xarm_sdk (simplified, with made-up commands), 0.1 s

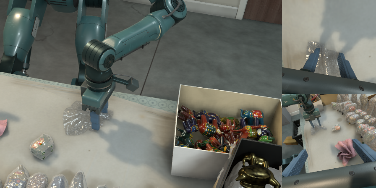R 447 -104 202, 27 82 -50, 95 -31 1, 110. L 462 260 15, 0 0 -100, 98 -21 0, 44. Camera 1125 401 699, -75 -4 -66, -11 99 6
right.set_servo_cartesian([447.2, -104.2, 202.3, 178.7, -60.0, 73.3])
right.set_gripper_position(850)
left.set_servo_cartesian([462.2, 260.2, 14.5, -180.0, 0.2, 77.9])
left.set_gripper_position(343)

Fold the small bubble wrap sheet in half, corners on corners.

right.set_servo_cartesian([447.3, -104.0, 202.1, 178.7, -59.9, 73.2])
left.set_servo_cartesian([462.2, 260.2, 14.5, -179.9, 0.1, 77.9])
left.set_gripper_position(265)
